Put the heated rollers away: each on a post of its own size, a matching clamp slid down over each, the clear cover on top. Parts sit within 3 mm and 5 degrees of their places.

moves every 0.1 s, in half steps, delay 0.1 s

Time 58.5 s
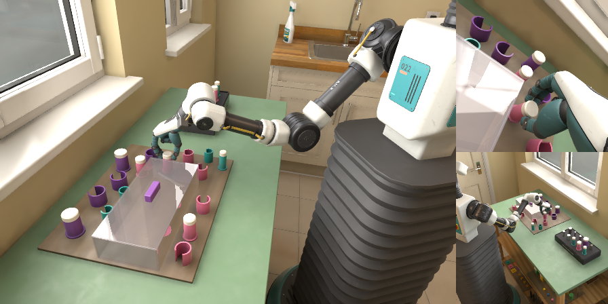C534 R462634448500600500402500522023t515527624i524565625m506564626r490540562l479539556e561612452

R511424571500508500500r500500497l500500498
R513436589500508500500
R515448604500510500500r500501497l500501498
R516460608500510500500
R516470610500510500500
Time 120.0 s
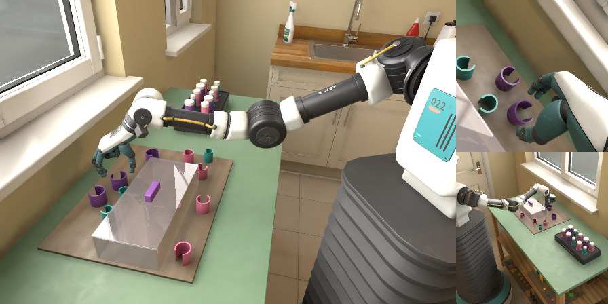C534 R429637428500600500402500479060t515510624i524584626m506585626r490540566l479539560e532593425

hold
R502496498
hold
R502496498
R502504498t500505500i500496500m500495500
R502516498
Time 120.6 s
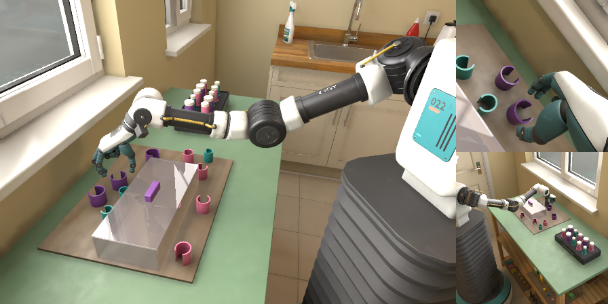C534 R429638428500600500402500479058t515510624i524584626m506584626r490540566l479539560e532593425

R502522498t500505500i500495500m500495500
R502522498t500504500i500495500m500495500
R502514498t500504500i500495500m500495500
Rt500504500i500494500m500494500
Rt499504500i500494500m500494500
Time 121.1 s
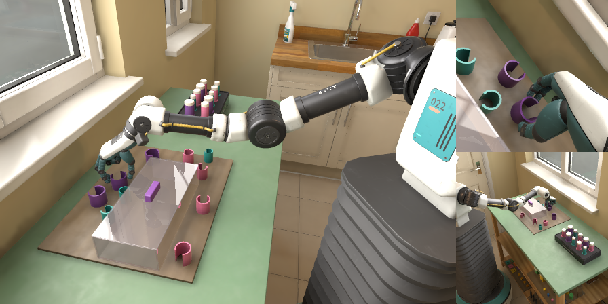C534 R429643428500600500402500479043t516517625i524575626m506575626r490540566l479539560e531593424

Rt499500500i500494500m500494500
Rt500502499i500498499m500499499
Rt501508499i499498499m500498499r500500499l500501499
Rt501514498i499497499m500497498r500500497l501500497
Rt501513498i499495499m500495498l501500497
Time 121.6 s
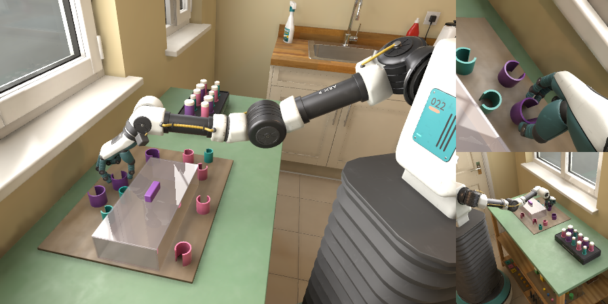C534 R429643428500600500402500479040t515518624i524573625m506573625r490540565l479539559e532593424

R504488501t501512498i499493499m500494498r500500497l501500497
R506476503r500500497l501500497
R512460516502506500500
R520446538500514500500r500500497l500500498
R530438562500522500500
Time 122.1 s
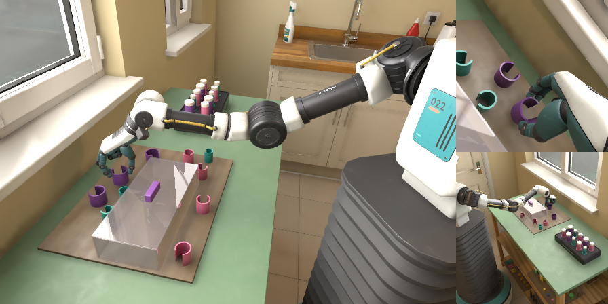C534 R431635433500600500401500485039t515519624i524573625m506573625r490540560l479539554e533595427

R537442581500526500500r500501497l500500498
R543452592500530500500
R545460597500532500500
R544464599500534500500m500494499r499501498l500501499
R544466599500534498500
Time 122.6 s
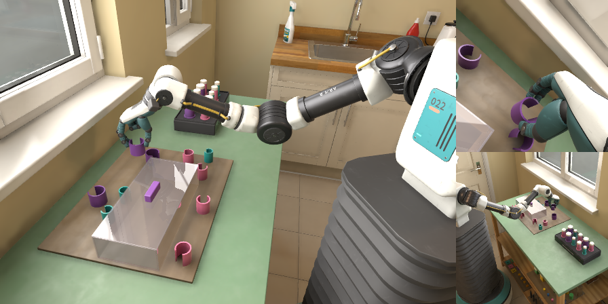C534 R441625455499600500400499510039t515519624i524573625m506573625r490541557l479539552e541600444

R544470599500532498500
R544470599500532500500r500502499l500501499
R544472599500534500500
R544470599500534500500
R546470601500534500500
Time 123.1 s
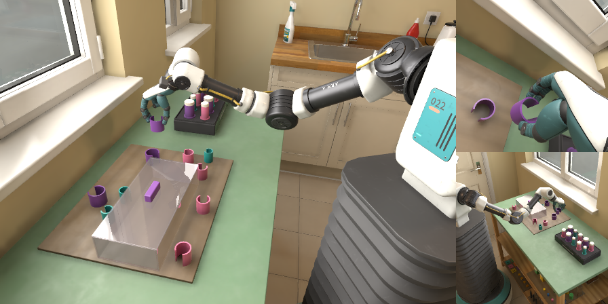C534 R451619481500600500408500538039t515518624i524573625m506573625r490543556l478541551e550597462

R546470601500534498500
R546472599500534498500
R544474599502534500500
R546474601502534500500
R546478599500534500500
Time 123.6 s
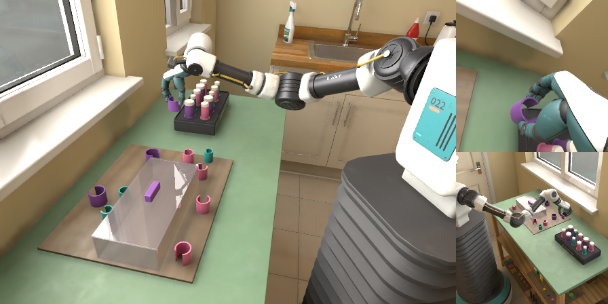C534 R462613507500600500423500564039t515518624i524573625m506573625r490543556l478541551e558588477

R543484594500532500500
R537492581500526500500
R529500560502520500500
R518508536502512498500
R510508514502506498500
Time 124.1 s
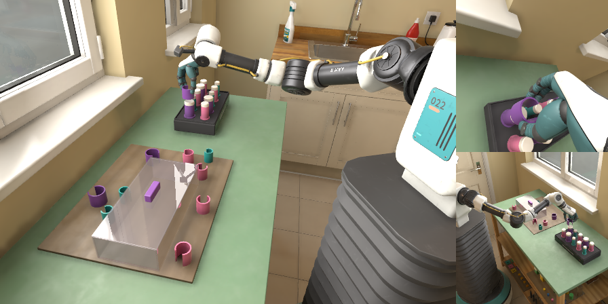C534 R470613526500600500438500579039t515518624i524573625m506573625r490543556l478541551e562582484

R504502501500502500500
R504498499
hold
hold
hold
hold
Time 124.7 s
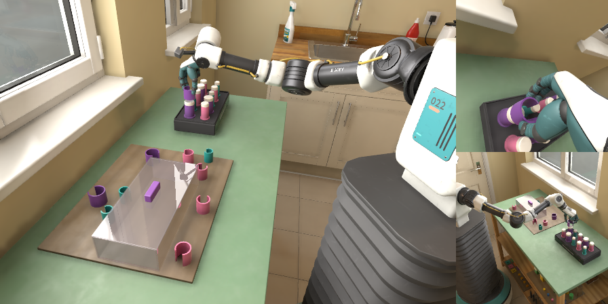C534 R471613526501600500439500579039t515518624i524573625m506573625r490543556l478541551e562582484

R503496494
R501496494
hold
hold
hold
R504504499
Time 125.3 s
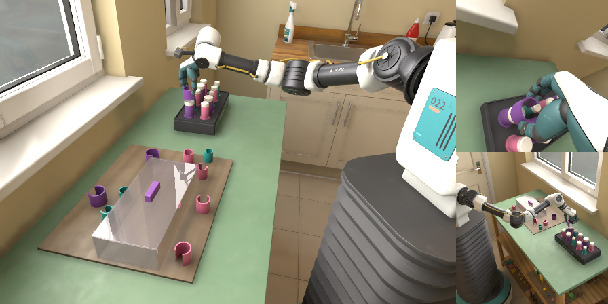C534 R470613526501600500439500579039t515518624i524573625m506573625r490543556l478541551e562582483

R504510499
R502516498
R502518498
R502524498
R503530496
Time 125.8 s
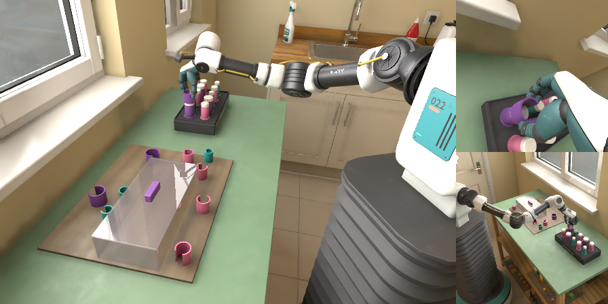C534 R470618526501600500439500579039t515518624i524573625m506573625r490543556l478541551e562584482

R503536496
R504538499
R504538499
R503536496
R503526496
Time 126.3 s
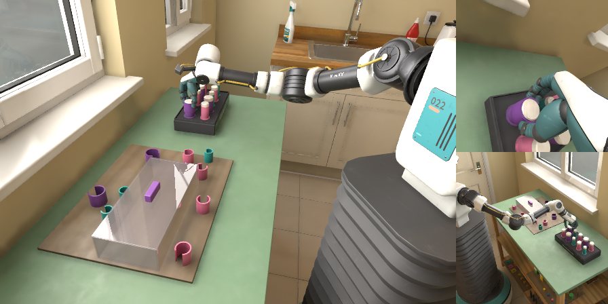C534 R470629526501600500439500579039t515518624i524573625m506573625r490543556l478541551e563589480

R502516498
R502506498
hold
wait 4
R504494499
hold
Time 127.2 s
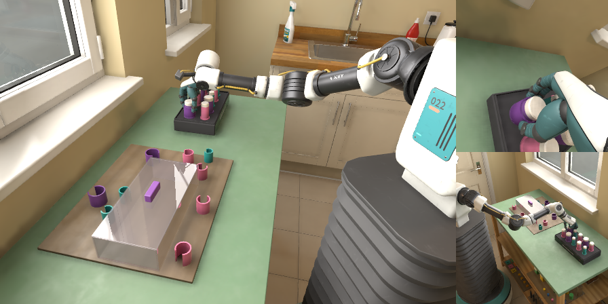C534 R470632526501600500439500579039t515518624i524573625m506573625r490543556l478541551e562590479

hold
hold
R502496498500498500500t500506499i500497499m500497499
R502496498500496500500t499500500i500499500m500499500
R502494498500500500500t500498500i500502500m500502500
R505488497t500496500i500505500m500505500
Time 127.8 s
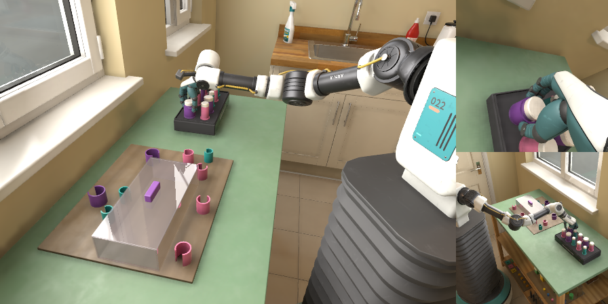C534 R470631526501600500438500579042t515517624i524573625m506573626r490543556l478541551e563590479

R503478496t500495500i500508500m500508500r500499502l500499502
R503464496r500497503l501498503
R502442490500496502500t500499500i500503500m500503500r500499505l501499505
R499426480500490502500r500499503
R498436461500480500500r500500502l500500502
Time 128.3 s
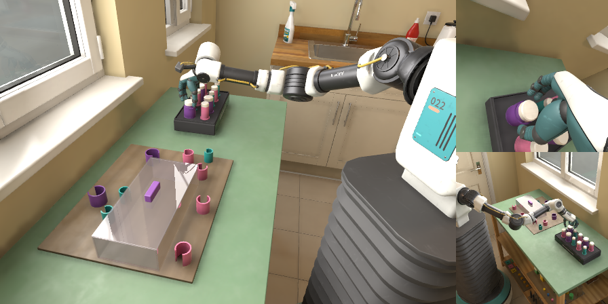C534 R470621525500600500436500577053t515513624i524581625m506581626r490541561l479539556e564585483

R495460444500470500500r500500502l500500502
R493484434500462500500r500500502
R491500432500460500500r500500502l500500502
R491510430498460500500r500500502l500500502
R491512430498460500500r500500502
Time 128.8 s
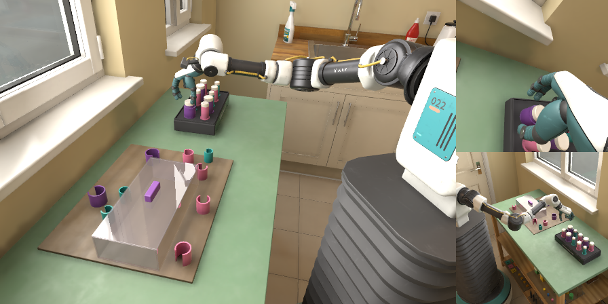C534 R468618509500600500416500554053t515513624i524581625m506581626r490541563l478539558e569581488

R489510429498460500500r500500502
R489512429500462500500l501500501
R489512429500460502500r500499501
R491512430498460502500
R491512432498460500500
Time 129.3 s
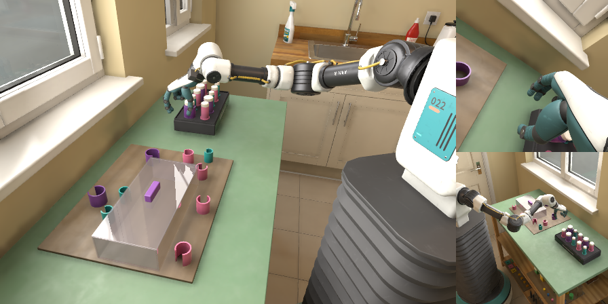C534 R465622491500600500402500521053t515513624i524581625m506581626r490540566l479539560e569585486

R491512430500460500500
R489512429500460500500
R491510432500462500500
R492508438498466500500
R494508448500472500500
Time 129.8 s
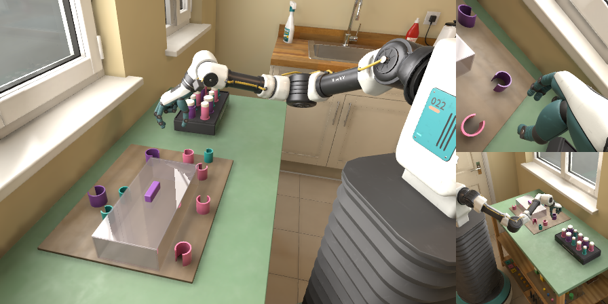C534 R462625474500600500401500488053t515513624i524581625m506581626r490540566l479539560e565593479

R496506463500480500500
R498502477500486500500
R500498488
hold
hold
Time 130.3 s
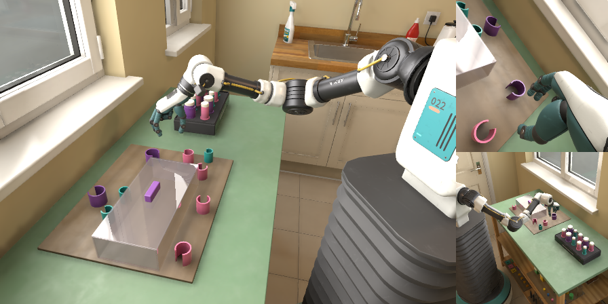C534 R461627469500600500403500477053t515513624i524581625m506581626r490540566l479539560e563595475

hold
B500500504
B500500516
B500500532
B500500548
B501500559
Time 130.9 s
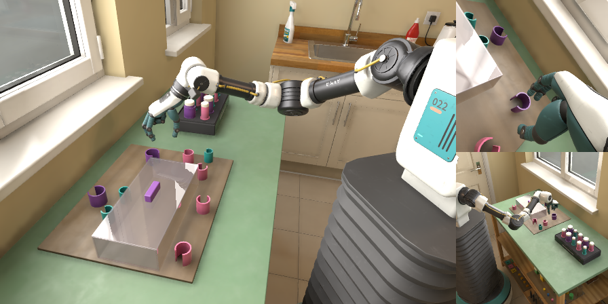C534 R454626455500600500405500469053t515513624i524581625m506581626r490540566l479539560e554595470

B501500566
B501500566
B500500562
B500500554
B500500542
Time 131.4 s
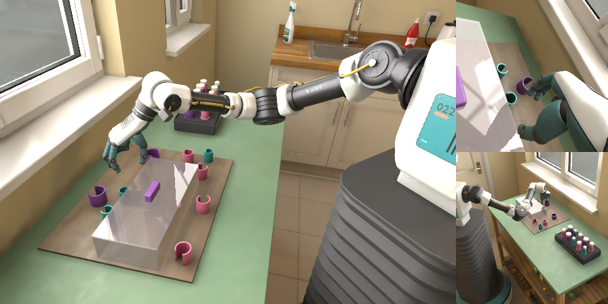C534 R439627415500600500415500448053t515513624i524581625m506581626r490540566l479539560e534595453

B500500525
hold
hold
hold
hold
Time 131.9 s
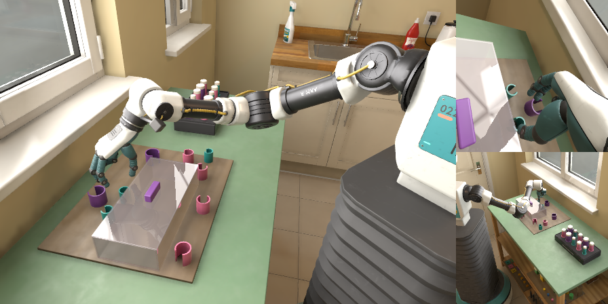C534 R438627407500600500417500444053t515513624i524581625m506581626r490540566l479539560e531595449

hold
R501496494500494500500t500504500i500496500m500496500
R500498490500488500500i500498500m500498500
R495498481500478500500t500508500i499496500m500496499r500501498l500500498
R492500472500470500500t500502500i500499500m500498500r500501500l500500499
R489498466500464500500t500505499i500496499m500496499r500500499l500500499
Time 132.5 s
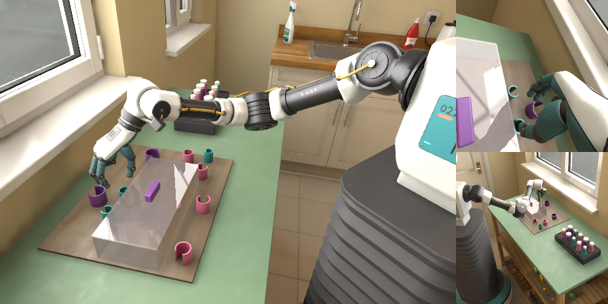C534 R437627405501600500424500435044t515519624i524577625m506577625r490540565l479539559e528596444

R490502464500460500500t500498500i500499500m501500500r500500501l500500501
R490504464500458502500
R489512466500458502500r500500501
R491524470500464500500m500501500
R492536474500470500500
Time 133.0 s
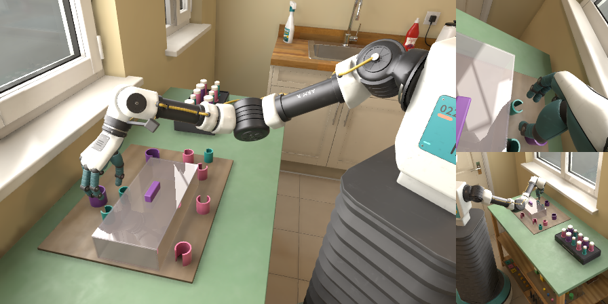C534 R433630396500600500451500413044t515518624i524576625m507577625r490541566l479539559e520594428

R499538484500480502500
R502530490
R504514499
hold
hold
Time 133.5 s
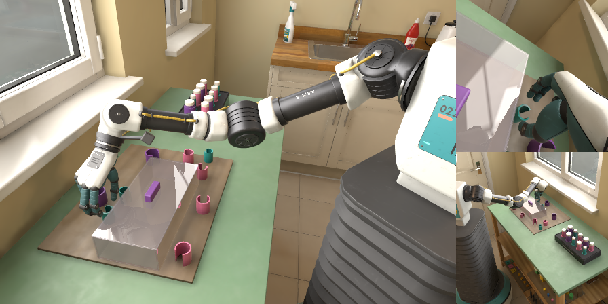C534 R432638393500600500461500408044t515517624i524576625m507577625r490540566l479539560e519593423

hold
hold
R502508498t500505500i500495500m500496500
R504520499
R504526499t500505500i500495500m500496500
R504520501502500500500t500504500i500495500m500496500
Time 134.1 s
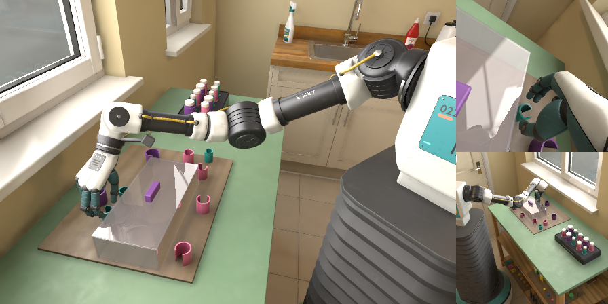C534 R432641393500600500461500408036t515521624i523572625m507574625r490540566l479539560e519594422

R504510501t500504500i500495500m500496500
Rt500504500i500495500m500496500
R504496499500500500500t500504500i500495500m500496500
Rt500499500i500499500m500496500
Rm500496501
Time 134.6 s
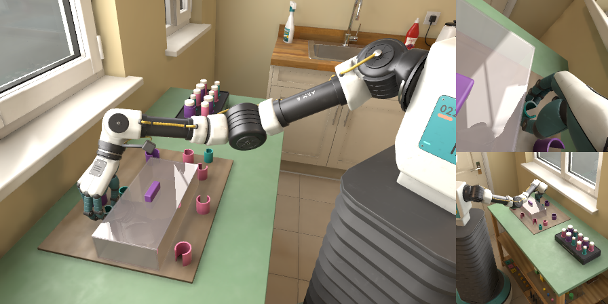C534 R432643393500600500461500408027t515525625i524566626m507568625r490540566l479539560e519594422

Rt500503499i500497499m499500500
Rt501509498i500495499m500499499r500500499l500500499
R504494501r500500497l501500497
R504482503500502500500t500507499i499497499
R503470505500506500500i499496499m500498499r500500497
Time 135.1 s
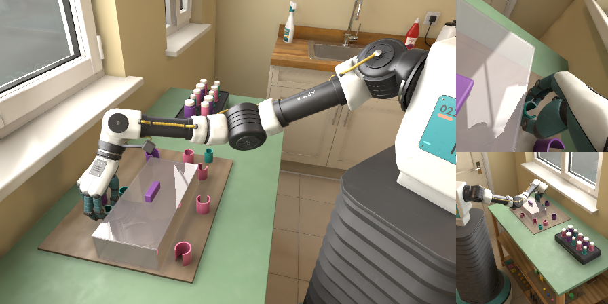C534 R432643393500600500461500408025t515526624i524565626m507567625r490540564l479539558e519594422

R502454511500514500500t500508499i499495499m500497499r500500497l500500498
R501446516500524500500l500500498
R500446522500534500500t501509498r500500497l500500498
R500454524500538500500r500500497l500501498
R500458524500538500500t502509498i499494499m499496499l500501498
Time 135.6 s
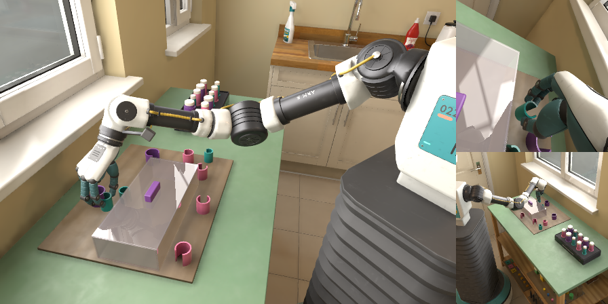C534 R432632397500600500444500417025t515526624i524565626m507567625r490540560l479539554e522595431

R500462524500538500500t502510497i499493498m499495498r500501498l500501498
R500466522500538500500t502510498l500501498
R498470524500538500500r499501498
R498470524500538500500t501512497r499501499l500501499
R500470524500538500500
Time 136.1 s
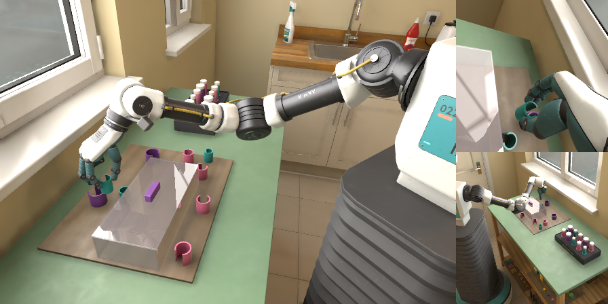C534 R431624403501600500420500440024t515526624i524564625m506566624r490541557l478541552e525596437

R500472526500538500500r500502499
R500474524500538500500
R500472524502538500500
R500472524502538500500
R500472524500538500500
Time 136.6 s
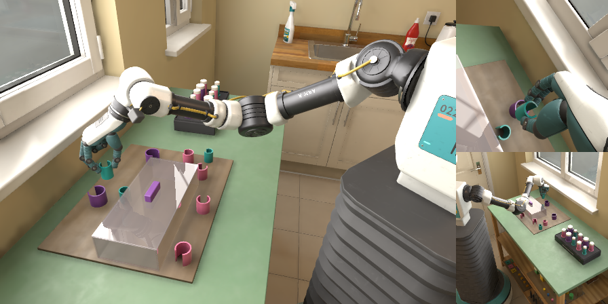C534 R430618410501600500404501470024t515527624i524565626m506567624r490543556l478542551e526596440

R500474524500536500500
R498476522502532500500
R499478516502526500500
R500484510500520500500
R503488507500512500500
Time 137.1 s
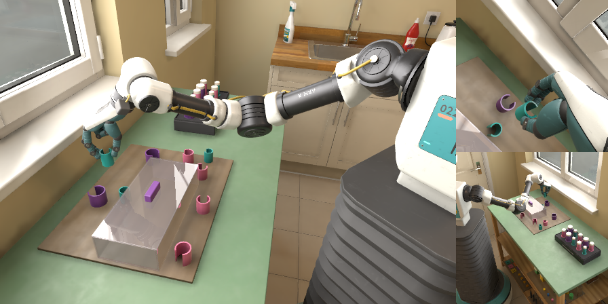C534 R429613415500600500400500498024t515527624i524565626m506567624r490543556l478542551e524595438

hold
hold
hold
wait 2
R502498498
hold
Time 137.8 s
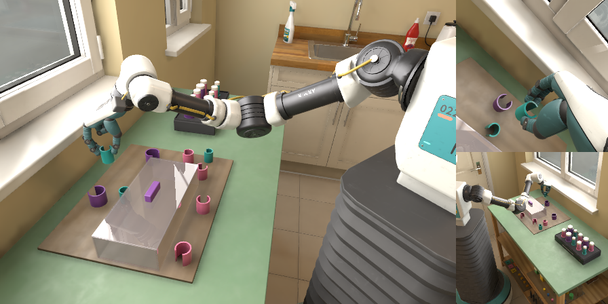C534 R429612416501600500400501502024t515527624i524565626m506567624r490543556l478542551e524595438

hold
hold
B499499497
B497496486
B494492471
Rt500511498i498493498 B492488457
